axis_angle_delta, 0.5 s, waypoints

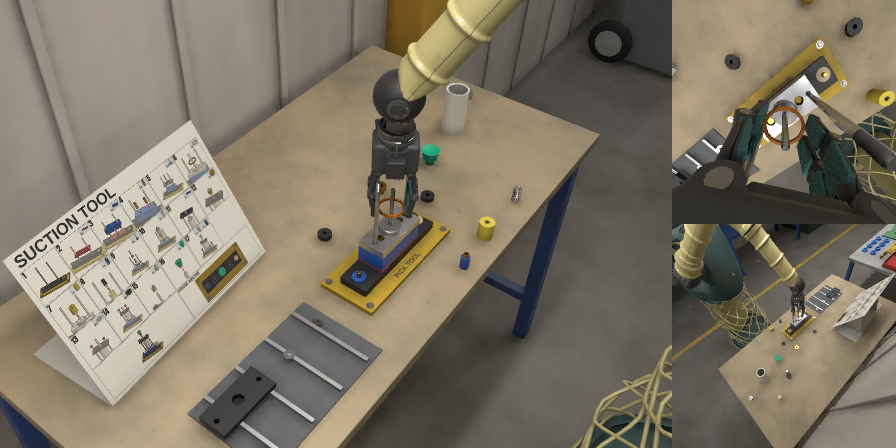R 735 -28 153, -1 0 -100, -96 -29 1, 49. Base. Camera 501 951 1058, 24 -68 -69, -94 -34 1

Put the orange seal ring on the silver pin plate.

position: 0.0 -0.1 -3.4; rotation: -0.09 -0.99 0.12 0.4; gripper: 4.0
base: 0.0 0.0 0.0
